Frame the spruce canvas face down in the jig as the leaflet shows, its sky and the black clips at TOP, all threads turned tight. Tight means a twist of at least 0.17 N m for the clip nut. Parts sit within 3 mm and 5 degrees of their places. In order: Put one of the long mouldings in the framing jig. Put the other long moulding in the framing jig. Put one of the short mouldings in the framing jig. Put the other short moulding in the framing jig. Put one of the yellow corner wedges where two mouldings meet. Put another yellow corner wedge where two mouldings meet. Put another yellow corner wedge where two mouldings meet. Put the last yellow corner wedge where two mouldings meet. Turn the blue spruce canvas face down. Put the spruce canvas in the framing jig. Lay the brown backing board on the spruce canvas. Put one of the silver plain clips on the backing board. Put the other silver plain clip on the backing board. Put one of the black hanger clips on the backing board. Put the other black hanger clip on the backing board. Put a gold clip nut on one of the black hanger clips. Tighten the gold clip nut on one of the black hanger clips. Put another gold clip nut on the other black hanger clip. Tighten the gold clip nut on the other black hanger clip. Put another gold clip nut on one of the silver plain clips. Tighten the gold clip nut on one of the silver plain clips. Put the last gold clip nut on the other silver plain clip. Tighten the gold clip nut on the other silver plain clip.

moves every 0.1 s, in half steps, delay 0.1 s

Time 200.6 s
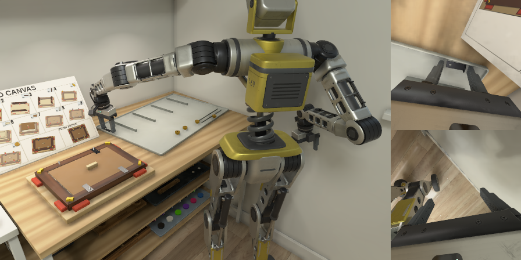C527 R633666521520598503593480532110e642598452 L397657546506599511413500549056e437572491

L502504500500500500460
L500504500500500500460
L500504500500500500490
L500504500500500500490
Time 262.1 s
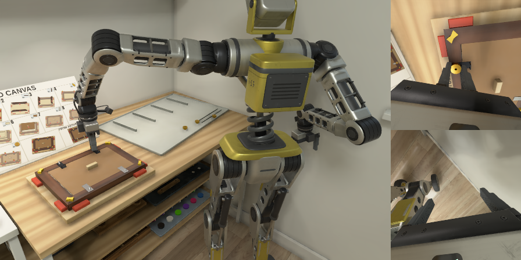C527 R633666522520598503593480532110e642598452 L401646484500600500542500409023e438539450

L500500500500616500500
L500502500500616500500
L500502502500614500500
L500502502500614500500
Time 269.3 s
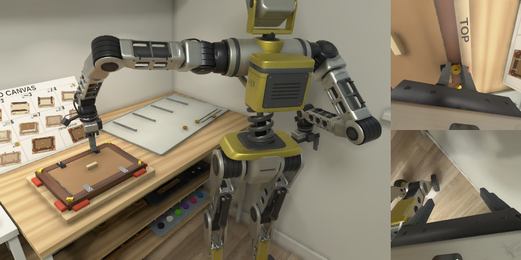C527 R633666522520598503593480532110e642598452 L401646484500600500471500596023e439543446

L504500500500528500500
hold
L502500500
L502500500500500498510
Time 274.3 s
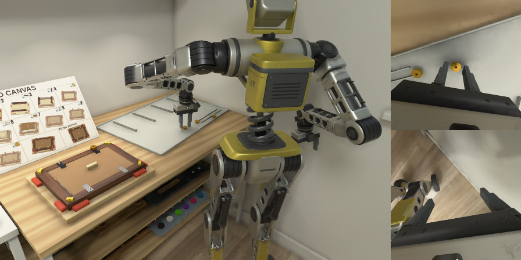C527 R633666522520598503593480532110e642598452 L491655557500600500411500454034e444577507

L500506500
hold
L500500500500500498500
hold
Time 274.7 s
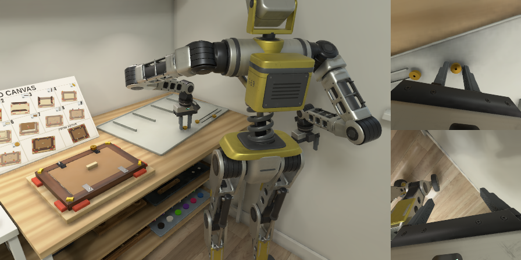C527 R633666522520598503593480532110e642598452 L491657557500600500411500454034e445578507

hold
L500500500500500500466
hold
hold
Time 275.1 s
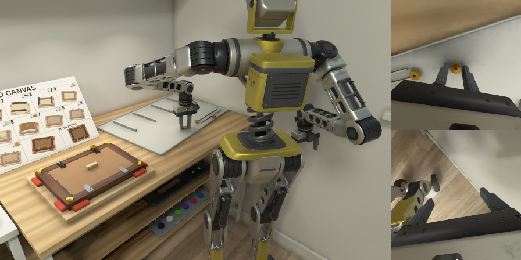C527 R633666522520598503593480532110e642598452 L491657557501600500411501454023e444578507

hold
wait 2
L500486500
L500468500e494482502
L498446500e488472499
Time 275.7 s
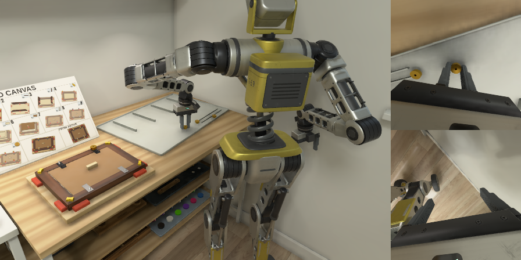C527 R633666522520598503593480532110e642598452 L491654557500600500411501454023e444576507

L494434494500494500500e483468491
L476432478500478500500
L455442459498460500500
L433464439498438500500
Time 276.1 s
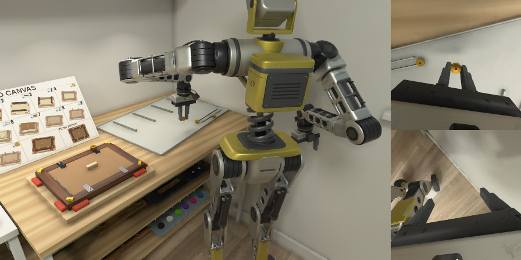C527 R633666522520598503593480532110e642598452 L488642553500600500417500445023e440571504

L416486424500424500500
L410496416500418500500
L408496416500416500500
L408496416498414500500
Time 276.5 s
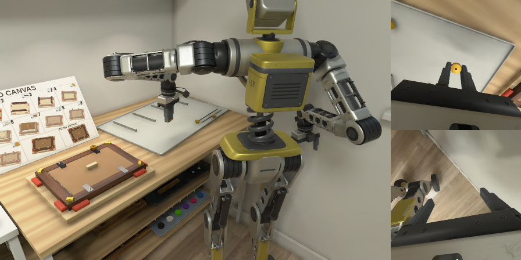C527 R633666521520598503593480532110e642598452 L470638537500600500459501409023e433562482

L408496416498416500500
L408496416500416500500
L408494416500416500500
L408494416498416500500e525448426
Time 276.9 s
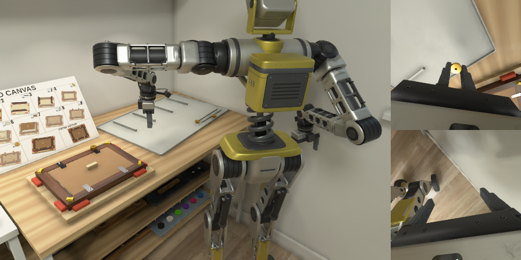C527 R633666522520598503593480532110e642598452 L450637519500600500521500402023e434549460

L408496416498416500500e527456436
L408496416500416500500e530462440
L408496414500416502500
L410494416500416502500
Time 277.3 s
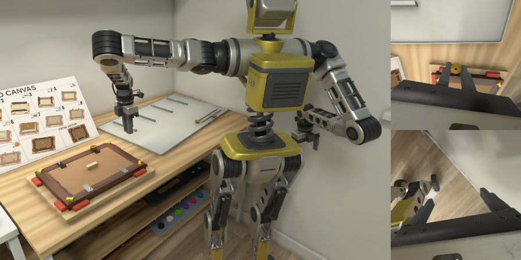C527 R633666522520598503593480532110e642598452 L428636499500600500579500439023e441537443

L410496416498416500500
L408496416498416500500
L406494417500418502500
L408494416500418502500
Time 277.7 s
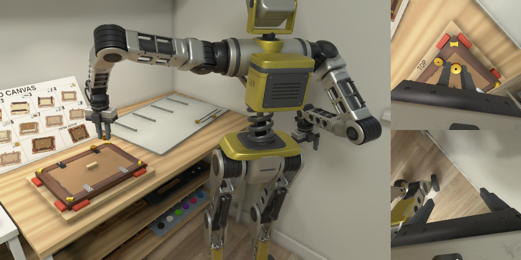C527 R633666522520598503593480532110e642598452 L408635481500600500600500497023e445534439

L410496416500416500500e500512496
L410496420500418500500e494524500
L414496424498422500500
L427500433498434502500
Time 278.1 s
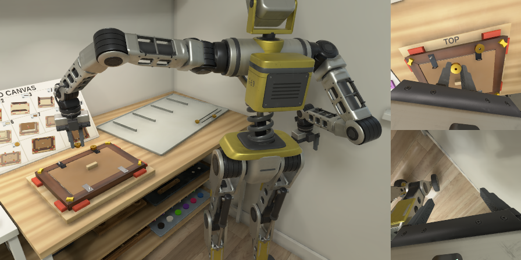C527 R633666521520598503593480532110e642598452 L390634464501600500583499555023e443538439

L442504446498448502500
L462510467500466502500
L481514483500482500500
L492512495
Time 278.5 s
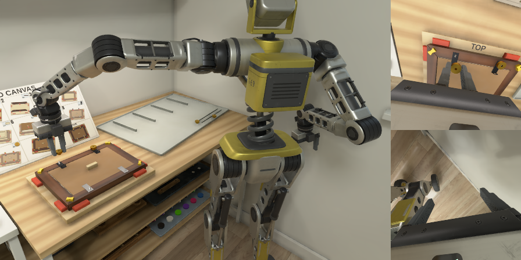C527 R633666522520598503593480532110e642598452 L381636456500600501566499576023e441542443

L498504498
hold
hold
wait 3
L496504502
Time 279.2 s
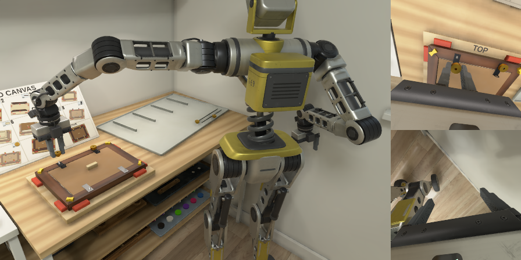C527 R633666522520598503593480532110e642598452 L381637456500600500565500576023e440543444

L492512507
L493520511
L495524508
L496524502
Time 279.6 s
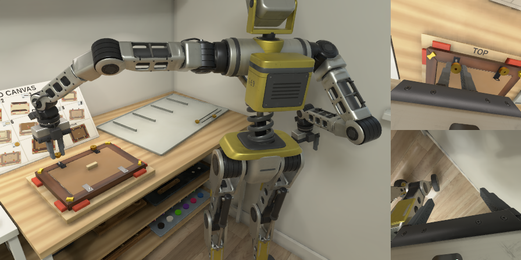C527 R633666522520598503593480532110e642598452 L379640457500600500565500576023e439546447

L498522500
L498518500
L500512500
L500506500
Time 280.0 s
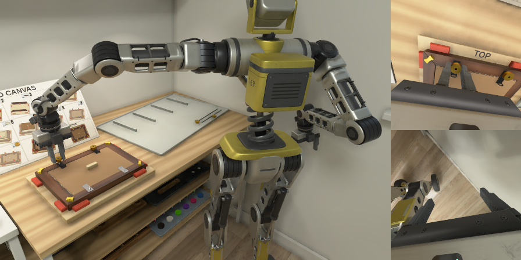C527 R633666522520598503593480532110e642598452 L379644457500600500565500576023e438548449

hold
hold
hold
L500504500500548500500
L500508500500596500500
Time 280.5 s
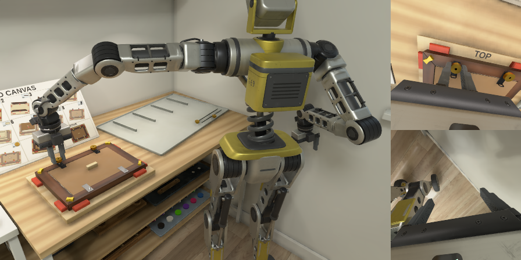C527 R633666522520598503593480532110e642598452 L379645457500600500574500567023e437548450

L500508500500616500500
L500504500500616500500
L500502500500618500500
L500502500500618500500
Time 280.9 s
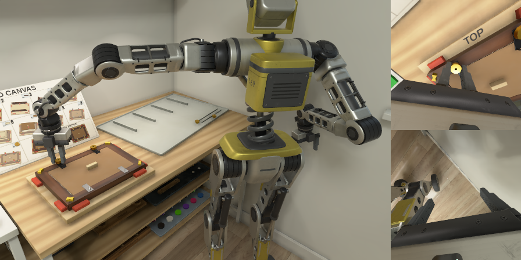C527 R633666522520598503593480532110e642598452 L379646457500600500600500499023e437549450

L500502500500618500500
L500502500500618500500
L500502500500618500500e507510489
L500502500500620500500
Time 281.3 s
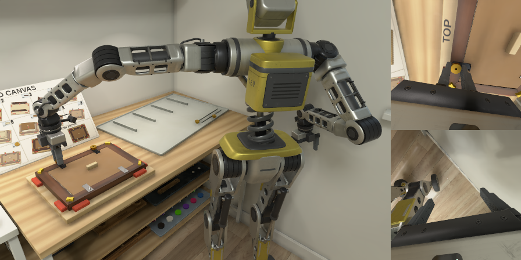C527 R633666522520598503593480532110e642598452 L379646457500600500564500423023e438550448

L502502500500620500500
L502502500500618500500
L502502500500618498500
L500502500498618498500
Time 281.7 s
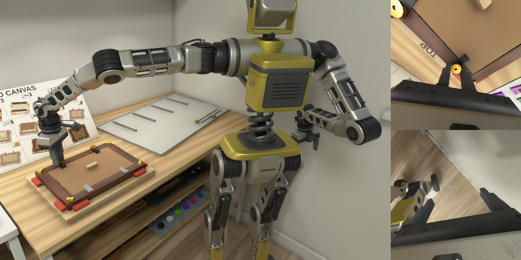C527 R633666522520598503593480532110e642598452 L379646457499600500482500402023e439552446

L500502500498618500500
L500502500500618500500
L500502500500618500500
L500502498500618500500
